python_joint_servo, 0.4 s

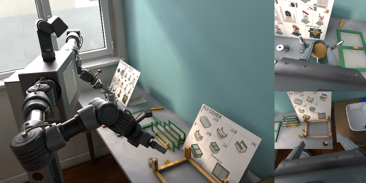R joints 89 80 -76 116 -60 4 -86, 524 -414 383, 55 38 -74, 57 -82 0, 110. L joints 18 105 -113 119 52 -18 -94, 225 636 171, 68 20 -70, 29 -96 0, 46. Torso joints 854. Base. Camera 498 -1289 1002, -2 91 -41, 100 -1 -7
right.servo_j([1.552, 1.401, -1.323, 2.025, -1.046, 0.070, -1.498])
right.gripper.move(0.110)
left.servo_j([0.315, 1.824, -1.968, 2.079, 0.902, -0.307, -1.644])
left.gripper.move(0.046)
torso.move(0.854)
base.move(0.000, 0.000, 0.000)

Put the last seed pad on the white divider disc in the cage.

left.servo_j([0.332, 1.802, -1.890, 2.037, 0.805, -0.330, -1.595])
left.gripper.move(0.042)
